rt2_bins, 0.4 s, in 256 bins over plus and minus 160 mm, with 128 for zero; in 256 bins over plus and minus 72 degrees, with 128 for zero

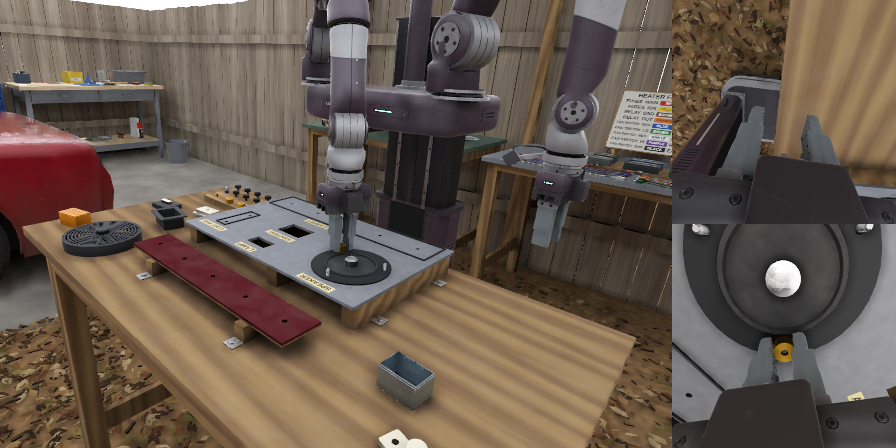R 308 112 73, 0 0 -100, 94 -34 0, 18. L 103 432 133, 0 0 -100, 100 -6 0, 38. Base. Camera 913 643 413, -69 -63 -35, -68 73 5

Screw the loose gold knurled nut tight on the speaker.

0 128 127 128 128 128 48 254 128 128 128 128 128 128 151 128 128 128
